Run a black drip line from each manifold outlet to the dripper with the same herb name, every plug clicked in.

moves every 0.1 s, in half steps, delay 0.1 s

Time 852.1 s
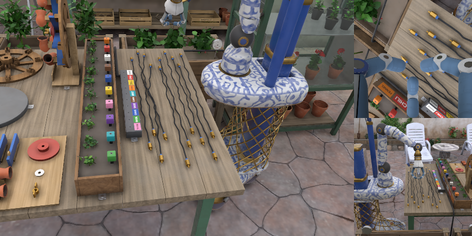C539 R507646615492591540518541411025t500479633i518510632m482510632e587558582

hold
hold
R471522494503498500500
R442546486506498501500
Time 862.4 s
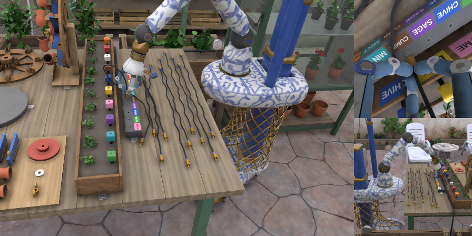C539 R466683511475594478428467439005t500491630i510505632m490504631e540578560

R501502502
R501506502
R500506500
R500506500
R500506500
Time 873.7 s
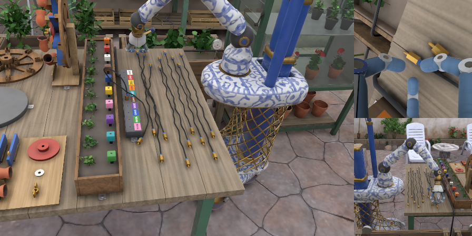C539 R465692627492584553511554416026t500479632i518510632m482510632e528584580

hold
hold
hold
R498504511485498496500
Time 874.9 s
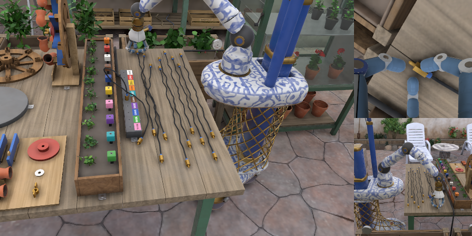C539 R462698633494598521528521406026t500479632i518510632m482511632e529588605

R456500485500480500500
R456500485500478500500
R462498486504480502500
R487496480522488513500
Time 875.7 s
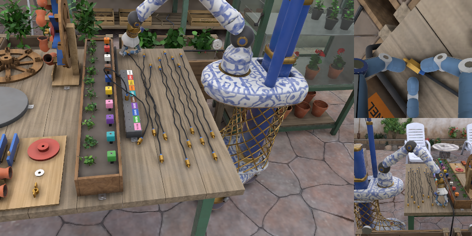C539 R453697626477588542543548423026t500479632i518510632m482511632e526587587

R505494494
hold
hold
R498504504500494500500
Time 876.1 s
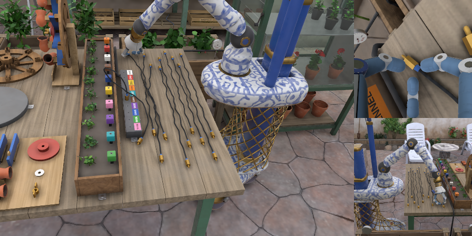C539 R455695624471581551539559429026t500479632i518510632m482511632e527587575

R493510508500488500500
R492516509500490500500
R495518506500492500500
R498512504
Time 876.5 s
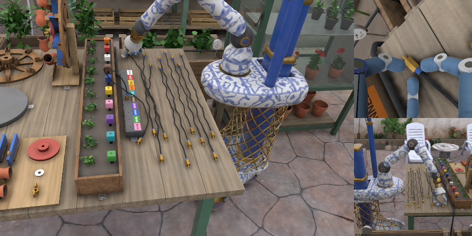C539 R453698625468581550543559432026t500479632i518510632m482511632e526588576

hold
hold
R498502501t500503500i498500501m502500501
R498500501t500506500i496499500m504499500
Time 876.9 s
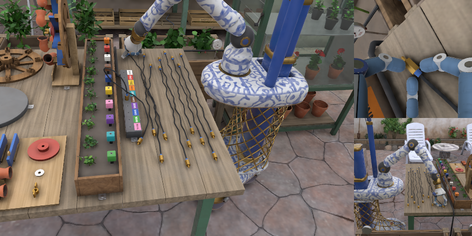C539 R453699625468581549545559433025t500479632i518509632m481509632e525588576

Rm504499500
R500502503t500504500i495498500m505498500
Rt500504500i496498500m504498500
R500502500i496498500m504498500
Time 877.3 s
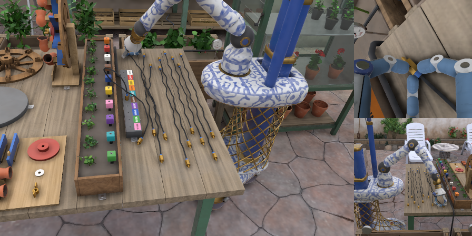C539 R453699626467581549545559433015t500485633i514508632m486508632e525589576

Rt500500499i499500499m501500499
R500502500499500498500t500501498i497499497m504499497
R498494501494500495500i496498497m504498497
R500482503486500491500t500503499
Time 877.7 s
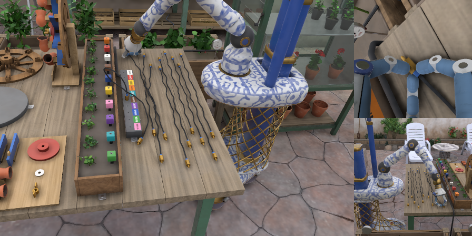C539 R453699626468582548545558432012t500486631i512507632m487507632e525588576

R499472506476500485500i495498497m505498497
R498464504471500482500i495498497
R498458504467500480500t500503498i494497496m506497496
R497456502464500479500m507497496
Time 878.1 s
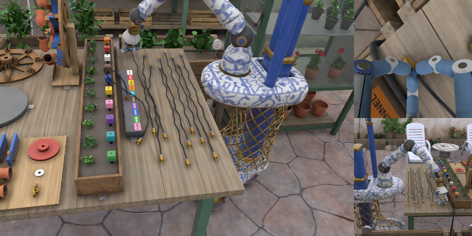C539 R453693626479592534551540424011t500488631i512507632m488506632e529585593

R497458502464500479500
R498464504467500480500t500502499
R500478503479498488500i493497496
R500492500492498496500
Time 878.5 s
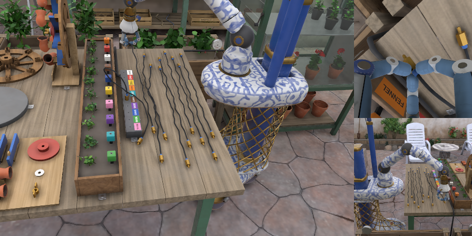C539 R453684626493599511555513417010t500488630i512506632m488506632e530588608

R500498500499500498500
R500500500i493497495
hold
Rt500501500
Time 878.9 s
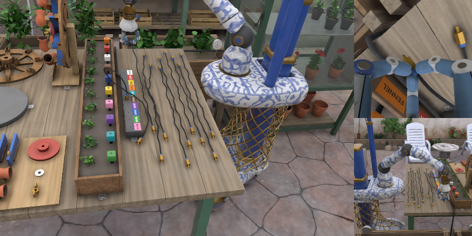C539 R453684626494599509555511417010t500489630i512506632m488506632e530589609

R501498494498502501500m508497495
R509494458493516500500t500502500i492497494m508497494
R517490420486530501500
R522486393481538502500
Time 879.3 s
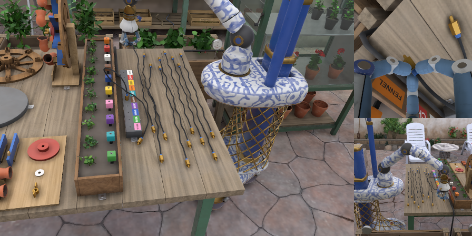C539 R454683619494600506548508413010t500488631i512506632m488506632e531588608

R524484382480542503500m507498495
R526484378478542504500t500503498i493497495
R526484378477542502500
R524484379477544502500m507498496
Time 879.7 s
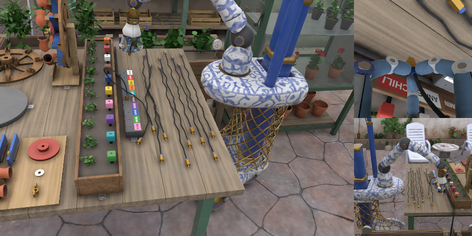C539 R460680593491599493519495402009t500488631i511506631m489506631e536580600

R526484378477544502500
R526484378477544502500
R527484380477542502500t500505498i492496496m507496496
R527484380477542502500
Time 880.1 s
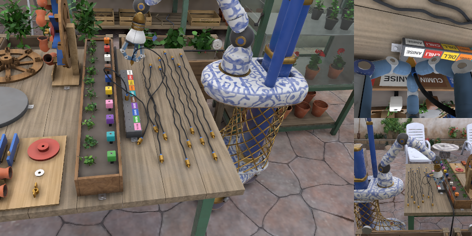C539 R466677566485597481486479403009t500488631i511506631m489506631e542573592

R526484378478544504500t500505497i492496495
R521488382480542503500m508496495
R515496386478540501500
R494512402480534500500t500505497
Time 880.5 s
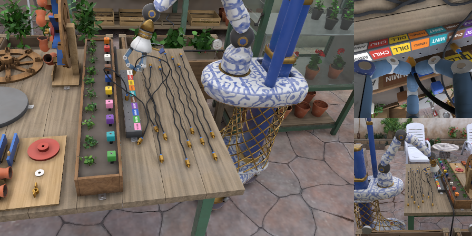C539 R471674540475593472457464417009t500488632i511506632m489506632e548569582

R474526422483528500500
R465534446486520501500
R466532465490514500500
R478520484494506499500
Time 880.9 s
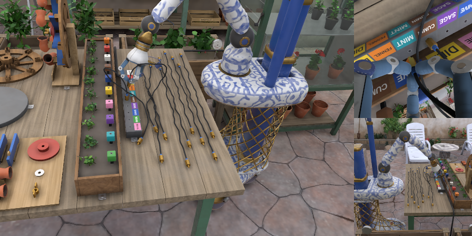C539 R467680524470589467442455432009t500488632i511506632m489506632e543572575

hold
hold
hold
hold
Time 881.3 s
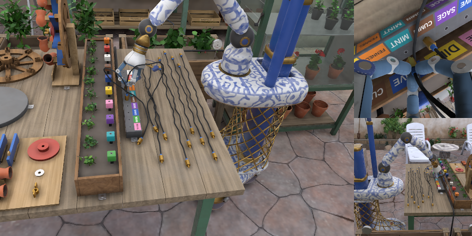C539 R465681522470589466441454434009t500488632i511506632m489506632e540575574

hold
R499502498504508495500
R498506497508516487500
R498508497509518486500
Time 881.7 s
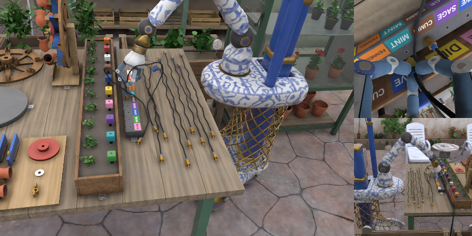C539 R465682522471590469437457435009t500488632i511506632m489506632e540575572

R498508497509518488500
R499504498507510492500
hold
R500498500500500500500
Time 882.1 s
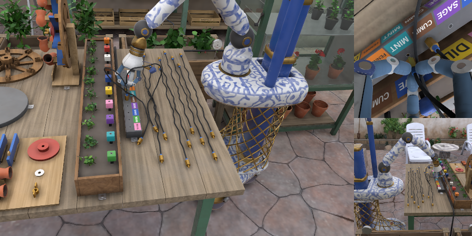C539 R464683522476594476428466440009t500488632i511506632m489506632e539577565

hold
R500500500
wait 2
R501504502500500497500
R501506502
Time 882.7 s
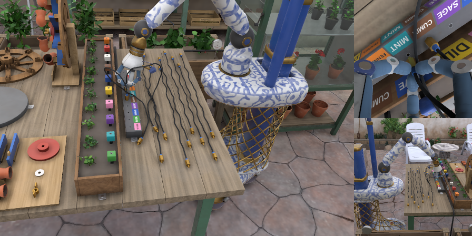C539 R464683522475594476428466440009t500488632i511506632m489506632e539577565

R500506500500500497500
R502506499
R500506500
R500506500
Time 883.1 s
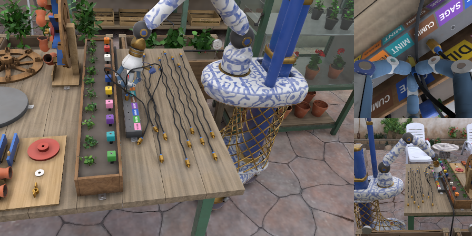C539 R464685522477595476427468440009t500488632i511506632m489506632e538578565

R500508500
R500500500
hold
hold
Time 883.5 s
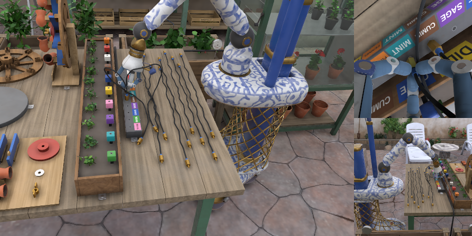C539 R465685522477595476427468440009t500489632i511506632m489506632e538578565

hold
hold
hold
R500506500
R500512500t500511493i484491487m516491487
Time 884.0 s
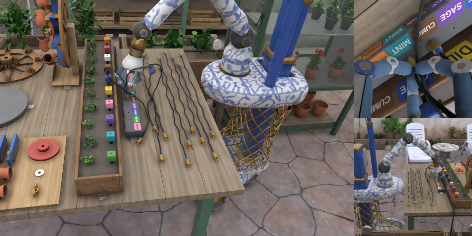C539 R465685522477595476427467440009t500489631i511507632m489506632e538578565

R500518500t500518485i475486475m524486475
R500522500t500522481i471483467m529483467
R500524500
R501528502
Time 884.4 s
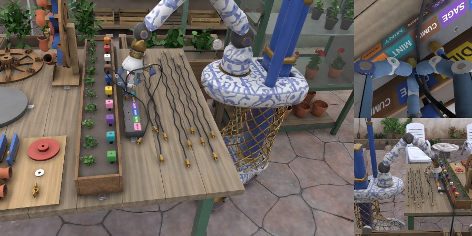C539 R465687522477594476427467440009t500490631i511508632m489507632e537578565

hold
R501520502
hold
hold
R500508500t500511492i482489486m518489486
